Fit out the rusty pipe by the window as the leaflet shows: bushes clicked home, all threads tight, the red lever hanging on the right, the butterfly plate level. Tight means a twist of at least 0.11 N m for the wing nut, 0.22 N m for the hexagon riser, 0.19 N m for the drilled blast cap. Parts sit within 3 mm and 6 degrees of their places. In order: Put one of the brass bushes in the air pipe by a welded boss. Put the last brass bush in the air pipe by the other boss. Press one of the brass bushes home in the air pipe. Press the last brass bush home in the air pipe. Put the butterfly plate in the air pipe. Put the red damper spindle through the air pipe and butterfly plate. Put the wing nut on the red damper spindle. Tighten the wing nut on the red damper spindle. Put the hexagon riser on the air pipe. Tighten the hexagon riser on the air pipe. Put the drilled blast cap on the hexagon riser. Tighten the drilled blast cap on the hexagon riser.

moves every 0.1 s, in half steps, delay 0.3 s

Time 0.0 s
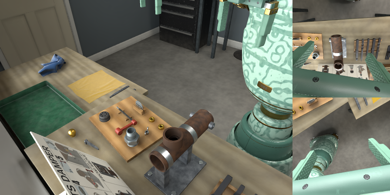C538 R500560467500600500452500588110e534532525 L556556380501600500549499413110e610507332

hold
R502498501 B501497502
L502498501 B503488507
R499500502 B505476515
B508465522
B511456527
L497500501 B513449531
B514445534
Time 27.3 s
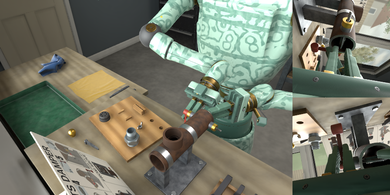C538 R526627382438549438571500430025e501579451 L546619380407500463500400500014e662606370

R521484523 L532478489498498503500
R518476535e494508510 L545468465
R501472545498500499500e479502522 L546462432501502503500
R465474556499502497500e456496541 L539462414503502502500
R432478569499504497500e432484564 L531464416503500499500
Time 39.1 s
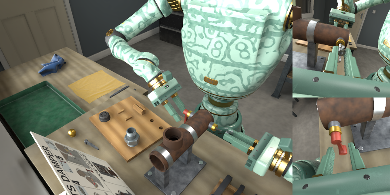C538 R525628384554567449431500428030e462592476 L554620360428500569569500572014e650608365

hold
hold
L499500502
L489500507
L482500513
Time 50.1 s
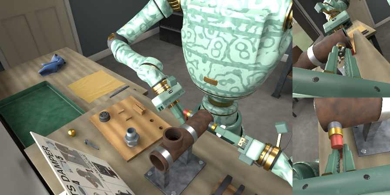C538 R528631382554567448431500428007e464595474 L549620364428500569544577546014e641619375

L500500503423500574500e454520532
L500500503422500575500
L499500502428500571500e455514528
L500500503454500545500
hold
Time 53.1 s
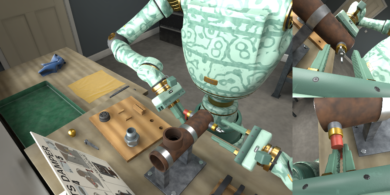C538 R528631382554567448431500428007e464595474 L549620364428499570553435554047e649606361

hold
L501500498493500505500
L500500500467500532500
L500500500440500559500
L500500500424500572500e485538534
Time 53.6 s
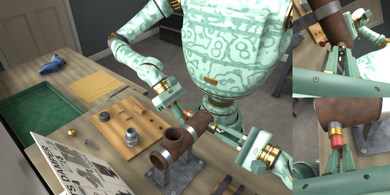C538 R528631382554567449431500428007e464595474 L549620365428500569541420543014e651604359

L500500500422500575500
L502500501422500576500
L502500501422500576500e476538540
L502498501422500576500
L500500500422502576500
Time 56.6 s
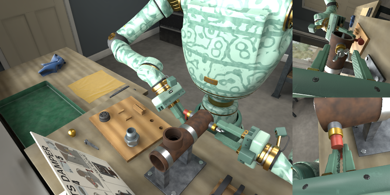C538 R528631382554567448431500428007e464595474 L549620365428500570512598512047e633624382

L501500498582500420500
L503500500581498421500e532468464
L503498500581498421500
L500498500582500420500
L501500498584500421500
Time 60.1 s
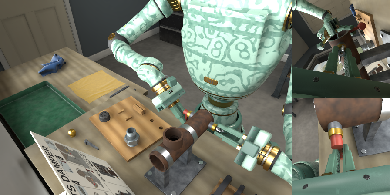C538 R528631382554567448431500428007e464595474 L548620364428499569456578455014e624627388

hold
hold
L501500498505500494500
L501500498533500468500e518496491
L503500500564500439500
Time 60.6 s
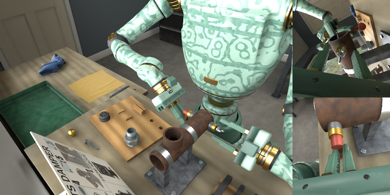C538 R528631382554567448431500428007e464595474 L548620365428500570456578456047e624627388

L502500501580500423500e545484472
L503500500582500420500
L501498498582500420500e545478467
L501498498582500420500
L500498500584498421500e540474466
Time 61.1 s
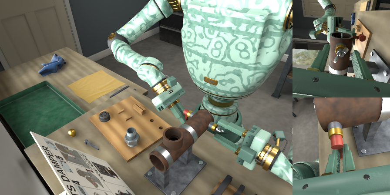C538 R528631382554567448431500428007e464595474 L548620365428500570505600505047e633624382

L501500498582498420500
L503500500582500420500e533470465
L501500498584500421500
L501500498583498423500
L501500498581500421500
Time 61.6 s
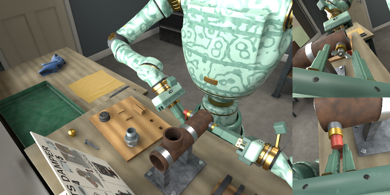C538 R528631382554567448431500428007e464595474 L548620365428500570559553561047e642618374

L503500500582500420500e520464462
L501500498580500423500
L500498500566500437500
L501498498546500455460
L501500498524498476460
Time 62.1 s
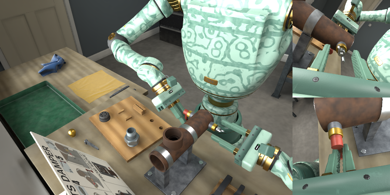C538 R528631382554567448431500428007e464595474 L549620365428500570561453563047e649609364

L501500498508498491460
L502500501501500498485
L502500501495500506500
L500500503468500531500
L500500503439500556500
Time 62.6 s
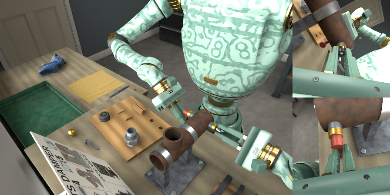C538 R528631382554567448431500428007e464595474 L549620364428500569543421544014e651604359

L499500502424502572500e484538536
L499500502422502575500
L499500502422500575500
L500500503422500575500
L500500503420500577500e471538543
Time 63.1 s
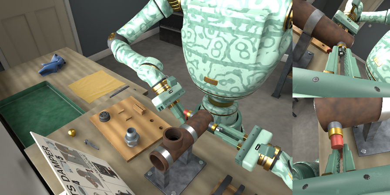C538 R528631382554567448431500428007e464595474 L549620364428500570568479570014e648610365

L499500502420500577500
L499500502422500576500
L499500502422500575500e462532538
L499500502422500575500
L497500503422500576500e456526536
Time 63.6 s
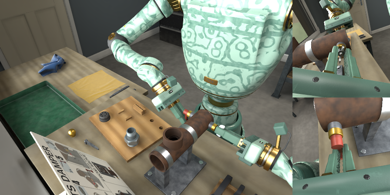C538 R528631382554567448431500428007e464595474 L549620364428500569554562556014e643618373

L499500504422500575500
L499500504422500575500e452520534
L499500504420500577500
L497500503427500572500e452514528
L497500503452502546500
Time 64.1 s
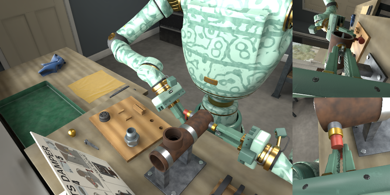C538 R528631382554567448431500428007e464595474 L549620364428500569495600495014e633624382

hold
L499500504496500505500
hold
hold
L499500504500500500533
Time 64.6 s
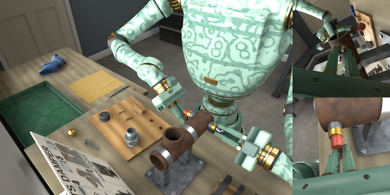C538 R528631382554567448431500428007e464595474 L549620364428500569457579456014e625627387

hold
hold
hold
L501498498505500494500
L501498498533500468500e517496488
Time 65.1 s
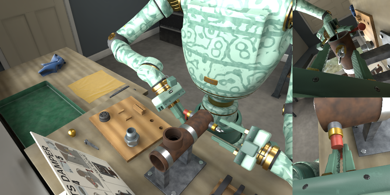C538 R528631382554567448431500428007e464595474 L548620365428500569457578455047e624627388

L500500500564502439500
L500500500580500423500e544484471
L501500498582500420500
L503500500582500420500e543480468
L503500500582500420500
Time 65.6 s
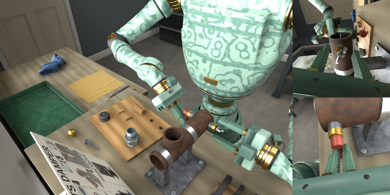C538 R528631382554567448431500428007e464595474 L548620365428500570483597483047e628626385

L500498500584498421500
L501498498583498423500e537472463
L501500498581500421500
L501500498582500420500e530466463
L501500498582500420500
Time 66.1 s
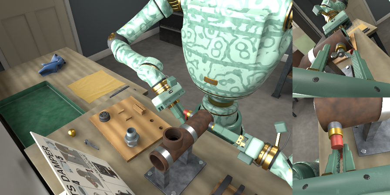C538 R528631382554567448431500428007e464595474 L548620365428500569550569552047e640620376

L503500500582500420500
L503500500582498420500
L501498498578498424500e517468470
L500498500566500437500
L500500500549500455460
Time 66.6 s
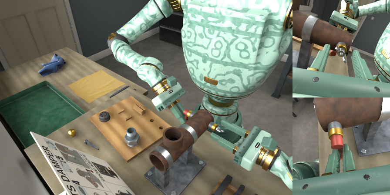C538 R528631382554567448431500428007e464595474 L548620365428500570567471569047e647611365

L501500498526500474460
L503500500508500491460
L502500501500500500485
L500500500495500506500
L500500500468500531500
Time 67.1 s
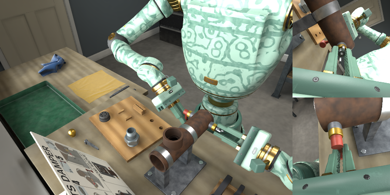C538 R528631382554567448431500428007e464595474 L548620365428500570543421544014e650604359

L500500500440500559500
L500500500426500574500
L502500501422500575500e483540540
L502500501422500576500
L500500503424500575500
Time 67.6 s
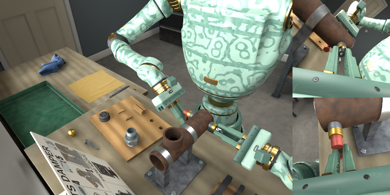C538 R528631382554567448431500428007e464595474 L548620365428499570561451562014e649607362

L499500502424500575500
L499500502422500576500e469534539
L500500503422500575500
L500500503423500574500e463530540
L500500503423500574500
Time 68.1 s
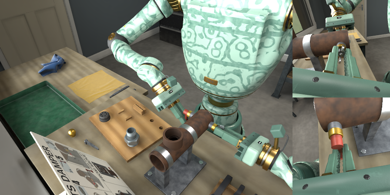C538 R528631382554567448431500428007e464595474 L548620365428500569562546564014e644616371

L500500503422500576500e457526537
L500500503422500576500
L500500503422500576500e454520532
L500500503423502574500
L500500503428500571500e455514528
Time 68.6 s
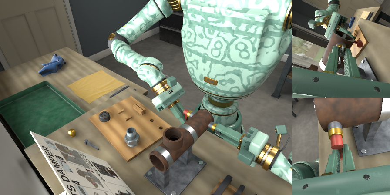C538 R528631382554567448431500428007e464595474 L548620365428500569507599508014e635623381

L500500503454500545500
hold
L500500503497502503500
hold
hold
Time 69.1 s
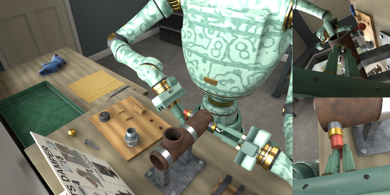C538 R528631382554567448431500428007e464595474 L548620365428500569457579455014e624627388

L500500503501500498533
hold
hold
hold
L500498500507502495500
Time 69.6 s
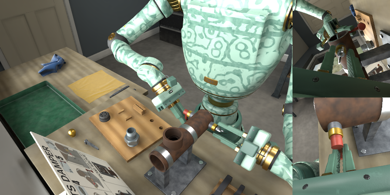C538 R528631382554567448431500428007e464595474 L548620365428500569457578455040e624627388

L501498498533500468500
L501498498563500438500e536488478
L503500500580500423500
L503500500585500420500e546482468
L503500500583500418500
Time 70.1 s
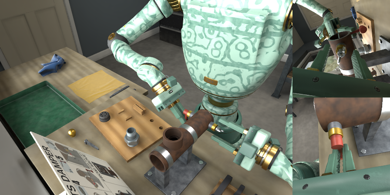C538 R528631382554567448431500428007e464595474 L548620365428500569476594476047e628626385

L501500498582500420500e542476464
L501500498584500421500
L501500498584500421500e536470465
L501500498582500420500
L500500500582500420500e532466464
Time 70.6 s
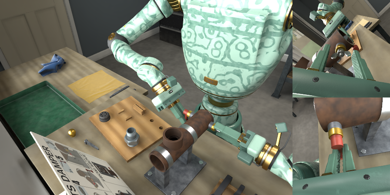C538 R528631382554567448431500428007e464595474 L548620365428500570540582541047e638621378

L501498498582498420500
L501498498583498418500
L503500500582500420500e522464463
L503500500580500423500
L501500498567500436500
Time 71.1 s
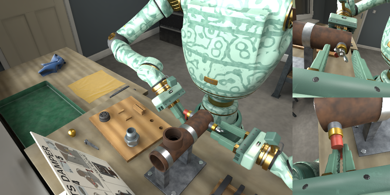C538 R528631382554567448431500428007e464595474 L548620365428500569569491572047e646612368

L501498498549500455460
L500500500527500476460
L502500501509500492460
L502500501498500499485
L500500500493500505500
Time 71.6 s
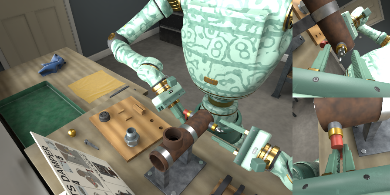C538 R528631382554567448431500428007e464595474 L548620365428499570543421543029e650604359

L500500500468500531500
L500500500440500559500
L500500500424500572500e487538538
L500500500422500575500
L500500503423500577500
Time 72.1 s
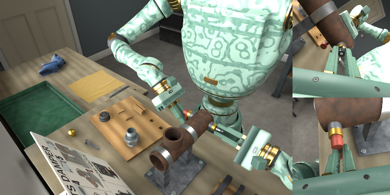C538 R528631382554567448431500428007e464595474 L548620365428500570552434553014e650605360

L500500503423500577500
L500500503422500576500e473538540
L500500503422500576500
L500500503423500577500
L500500503423500577500e462530538
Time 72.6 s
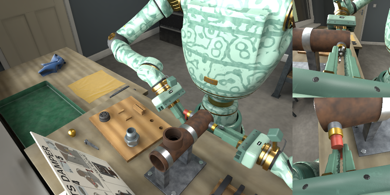C538 R528631382554567448431500428007e464595474 L548620365428500569567526569014e646614369

L500500503422500576500
L500500503422500576500e457526537
L500500503422500576500
L500500503422500576500e452520534
L500500503422500575500
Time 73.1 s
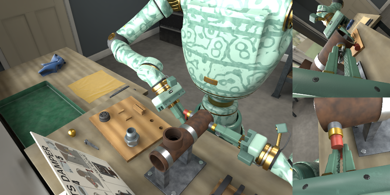C538 R528631382554567448431500428007e464595474 L548620365428500569521595523014e637622379

L500500503427500572500e455514528
L500500503452500546500
hold
hold
hold
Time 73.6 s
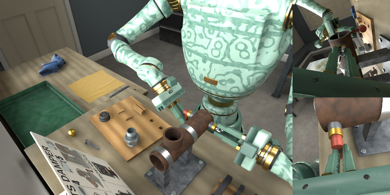C538 R528631382554567448431500428007e464595474 L548620365428499569459581458014e626627387

L500500503500502500533
hold
hold
hold
L500498500518500481500
L500498500550500450500e528492484
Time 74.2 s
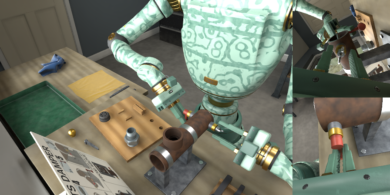C538 R528631382554567448431500428007e464595474 L548620365428499569456578455047e624627388

L503500500573500428500
L503500500581500421500e544484471
L501500498581500421500
L500500500583498423500
L501500498583498423500e542476467
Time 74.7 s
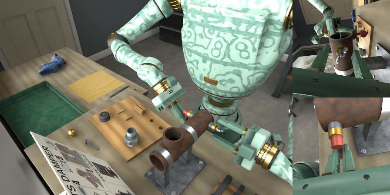C538 R528631382554567448431500428007e464595474 L548620365428500570483597483047e630626385

L503498500581500421500
L501498498581500421500e533470462
L501500498581500421500
L501500498581500421500
L501500498582500420500e527466463
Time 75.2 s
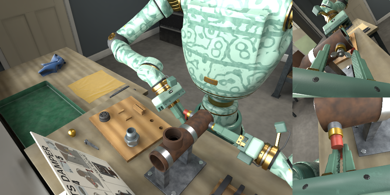C538 R528631382554567448431500428007e464595474 L548620365428500570549570551047e641619375

L503500500581498421500
L502498501581498421500
L500498500573500431500
L501500498557500445500
L501500498536500465460
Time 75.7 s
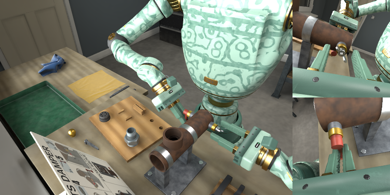C538 R528631382554567448431500428007e464595474 L548620365428500570567474569047e648610365

L502500501515500484460
L500500500503498497461
hold
L500500500500500500500
hold
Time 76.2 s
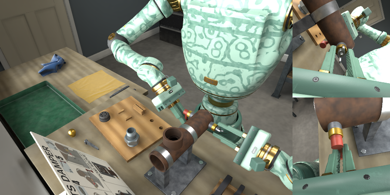C538 R528631382554567449431500428007e464595474 L548620365428500570545423546014e650604359

L500500500485500516500
L500500500455500543500
L500500500434500563500e488534534
L502500501428500571500
L502500501428500571500
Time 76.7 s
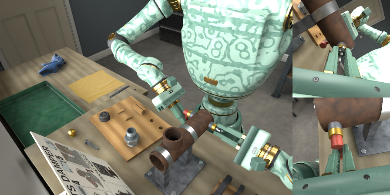C538 R528631382554567448431500428007e464595474 L548620365428500570551431552014e650606361

L500500500428500571500
L500498500433500564500
L502498501443500555500e478528531
L502498501455500543500
L502500501468500533500
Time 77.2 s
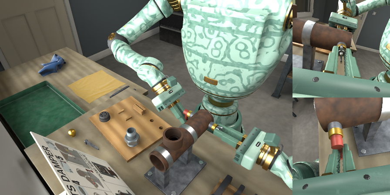C538 R528631382554567448431500428007e464595474 L548620365428500569569514571013e646614369

L502500501481502521500
L502500501488502511500
R504502501
hold
hold
